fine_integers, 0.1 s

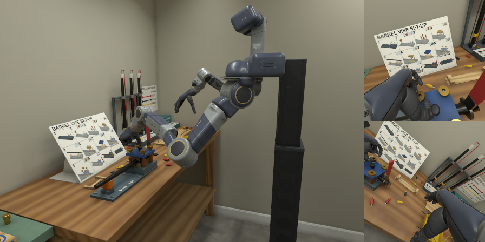R 442 -184 275, 0 0 -100, 100 0 0, 96, tips 15 -12 123, 21 106 124, 4 106 125, -13 107 122, -28 104 102. L 617 128 141, 7 -40 -92, -99 -17 0, 25, tips 17 -20 108, 16 -74 108, 6 -44 65, -10 -42 57, -22 -41 52. Base. Camera -58 1121 501, 37 -91 -20, -93 -37 -2
44187,-18397,27541,22221,22177,-14,9600,1494,-1204,12306,2111,10566,12424,395,10634,12532,-1255,10669,12162,-2814,10437,10222,61709,12829,14054,21742,-18289,4570,2456,1664,-1963,10751,1628,-7410,10815,620,-4427,6459,-985,-4206,5708,-2205,-4113,5228,0,0,0

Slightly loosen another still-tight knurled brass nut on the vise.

44233,-18371,27521,22221,22177,-21,9600,1492,-1200,12307,2113,10562,12425,393,10631,12533,-1256,10666,12164,-2815,10434,10224,61754,9707,14183,18667,-20963,3915,2692,1635,-1767,10694,1628,-7610,10715,620,-4327,7159,-985,-4006,6309,-2105,-3914,5728,-16,-21,1
